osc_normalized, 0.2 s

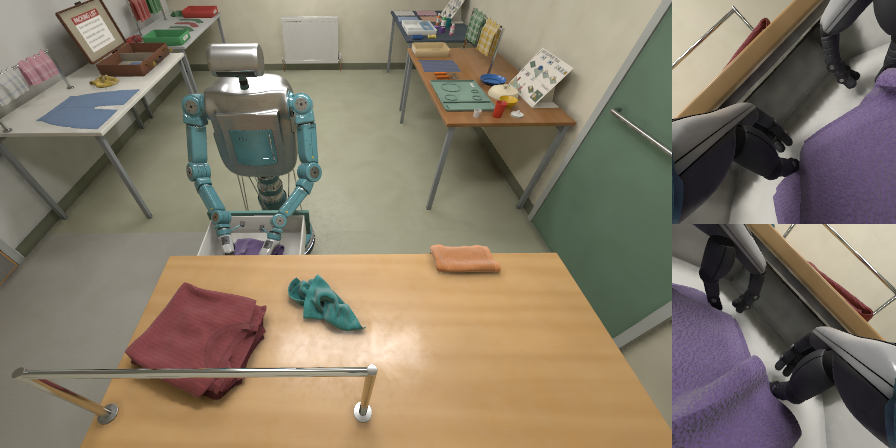R 570 -85 656, 33 8 -94, 91 24 34, 20, tips 15 30 124, 21 64 126, 4 65 126. L 597 65 656, 34 -10 -94, -90 26 -35, 22, tips 14 -28 125, 21 -65 125, 4 -65 125. Base. Camera 1420 388 1793, -70 0 -72, 1 100 -1

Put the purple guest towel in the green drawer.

[0.000, 0.000, 0.000, 0.000, 0.000, 0.000, 0.56, 0.000, 0.000, 0.000, 0.000, 0.000, 0.000, 0.000, 0.000, 0.000, -0.002, 0.000, 0.024, -0.025, -0.050, -0.075, 0.53, 0.002, -0.007, 0.002, 0.000, 0.000, 0.000, 0.000, 0.000, 0.000, 0.000, 0.000, 0.000]
